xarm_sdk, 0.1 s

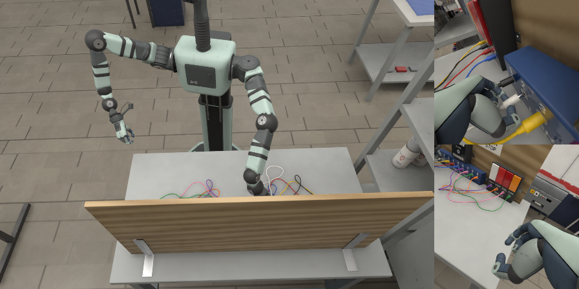R 403 -287 147, -11 41 -91, 97 26 0, 10, tips 14 24 91, 14 55 92, 5 37 62, -8 34 55. L 623 445 31, 54 5 -84, 25 -96 10, 3, tips 16 -29 90, 15 -49 91, 5 -38 52, -8 -37 46. Base. Camera 1109 346 1247, -57 -16 -81, -24 97 -3
right.set_servo_cartesian([402.9, -286.9, 147.0, -179.9, -25.0, 105.1])
right.set_gripper_position(105)
right.move_thumb(14.2, 23.5, 90.7)
right.move_index(14.4, 55.1, 91.8)
right.move_middle(5.5, 36.9, 61.9)
right.move_ring(-8.4, 33.6, 55.2)
left.set_servo_cartesian([623.5, 445.4, 31.2, 173.1, -32.4, 18.1])
left.set_gripper_position(27)
left.move_thumb(15.6, -28.5, 90.0)
left.move_index(15.2, -49.4, 91.1)
left.move_middle(5.2, -37.9, 52.2)
left.move_ring(-8.2, -36.7, 46.3)
base.move(0.0, 0.0, 0.0)

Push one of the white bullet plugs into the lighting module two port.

right.set_servo_cartesian([403.1, -287.0, 147.0, -179.8, -25.0, 105.0])
right.set_gripper_position(110)
right.move_thumb(14.3, 23.5, 90.7)
right.move_index(14.3, 54.9, 91.8)
right.move_middle(5.4, 36.7, 61.9)
right.move_ring(-8.4, 33.8, 54.6)
left.set_servo_cartesian([627.7, 447.2, 30.6, 173.3, -32.2, 18.0])
left.set_gripper_position(0)
left.move_thumb(15.6, -38.0, 85.5)
left.move_index(17.2, -39.9, 86.6)
left.move_middle(5.1, -37.9, 52.1)
left.move_ring(-8.2, -36.3, 46.8)
